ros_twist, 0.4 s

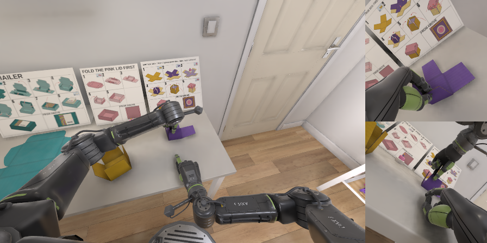R 372 38 783, 50 20 -84, 79 29 54, 0, tips 33 78 94, 29 109 122, 6 40 64, -10 37 59, -22 37 54. L 521 98 866, -5 -2 -100, -92 -39 6, 0, tips 15 -43 124, 23 -52 126, 8 -54 125, -10 -41 61, -21 -40 55. Base. Head 6 46. Camera 103 9 1372, 69 7 -72, 10 -99 0

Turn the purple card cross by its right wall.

right_twist: {linear: {x: -0.003, y: -0.001, z: -0.002}, angular: {x: 0.01, y: 0.00, z: -0.04}}
right_gripper: {position: 0.000}
right_thumb: {thumb_x: 0.000, thumb_y: 0.000, thumb_z: 0.000}
right_index: {index_x: 0.000, index_y: 0.000, index_z: 0.000}
right_middle: {middle_x: 0.000, middle_y: 0.000, middle_z: 0.000}
right_ring: {ring_x: 0.000, ring_y: 0.000, ring_z: 0.000}
right_little: {little_x: 0.000, little_y: 0.000, little_z: 0.000}
left_twist: {linear: {x: -0.044, y: -0.012, z: 0.010}, angular: {x: 0.25, y: -0.64, z: -0.13}}
left_gripper: {position: 0.000}
left_thumb: {thumb_x: 0.000, thumb_y: 0.000, thumb_z: 0.000}
left_index: {index_x: -0.001, index_y: -0.003, index_z: 0.000}
left_middle: {middle_x: 0.000, middle_y: 0.000, middle_z: 0.000}
left_ring: {ring_x: 0.000, ring_y: -0.002, ring_z: -0.007}
left_little: {little_x: -0.001, little_y: -0.002, little_z: -0.005}
cmd_vel: {linear: {x: 0.000, y: 0.000}, angular: {z: 0.000}}
head: {pan: 0.00, tilt: 0.00}
